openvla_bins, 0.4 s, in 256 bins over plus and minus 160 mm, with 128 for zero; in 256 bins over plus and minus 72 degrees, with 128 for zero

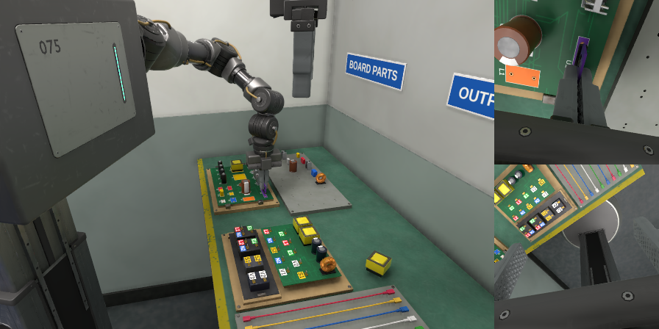R 77 -117 431, 3 91 42, -20 41 -89, 110. L 57 69 1085, 3 91 42, 98 -10 16, 2. Base. Camera 564, -3 -91 -42

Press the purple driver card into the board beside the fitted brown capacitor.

128 128 128 128 128 128 255 128 136 132 128 128 128 0 128 128 128
